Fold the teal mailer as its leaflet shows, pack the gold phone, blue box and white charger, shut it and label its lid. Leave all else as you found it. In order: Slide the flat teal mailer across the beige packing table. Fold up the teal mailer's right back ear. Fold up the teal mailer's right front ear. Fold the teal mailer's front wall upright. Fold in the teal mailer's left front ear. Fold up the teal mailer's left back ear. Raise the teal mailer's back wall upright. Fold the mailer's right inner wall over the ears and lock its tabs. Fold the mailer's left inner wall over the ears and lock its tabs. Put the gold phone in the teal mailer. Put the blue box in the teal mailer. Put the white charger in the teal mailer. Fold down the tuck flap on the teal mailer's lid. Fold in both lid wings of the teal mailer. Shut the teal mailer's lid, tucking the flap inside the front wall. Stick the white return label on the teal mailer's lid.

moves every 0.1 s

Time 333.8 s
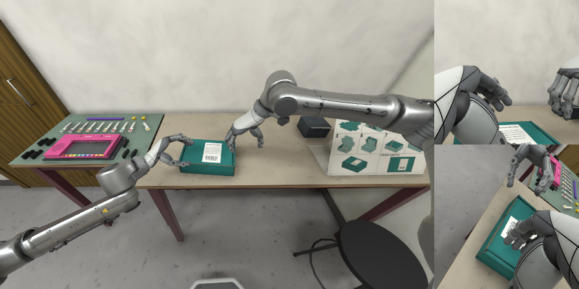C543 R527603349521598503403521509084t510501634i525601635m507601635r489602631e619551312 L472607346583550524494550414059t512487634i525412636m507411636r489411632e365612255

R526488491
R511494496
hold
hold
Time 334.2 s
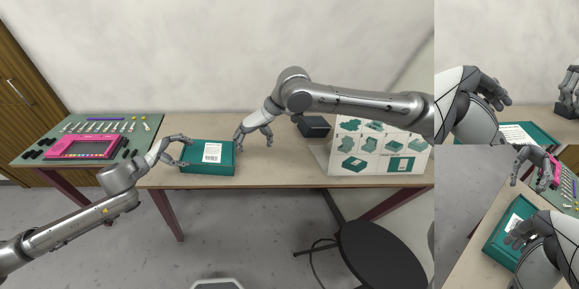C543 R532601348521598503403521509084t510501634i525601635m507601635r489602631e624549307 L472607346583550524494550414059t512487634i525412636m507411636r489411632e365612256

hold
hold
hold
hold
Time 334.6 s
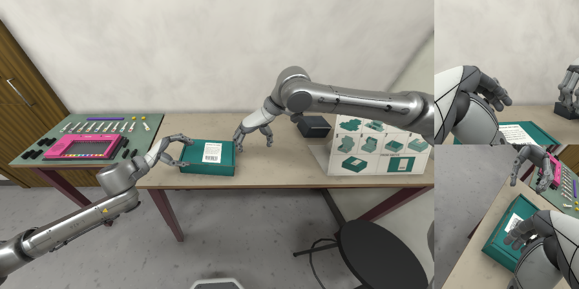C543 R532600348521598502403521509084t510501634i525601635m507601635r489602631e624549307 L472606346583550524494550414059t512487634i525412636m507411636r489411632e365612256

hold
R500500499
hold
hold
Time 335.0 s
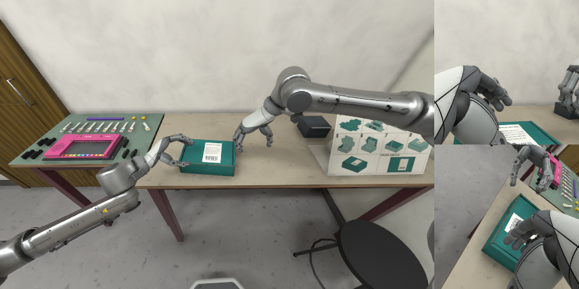C543 R532601348521598502403521509084t510501634i525601635m507601635r489602631e624549307 L472607346583550524494550414059t512487634i525412636m507411636r489411632e365612256

done
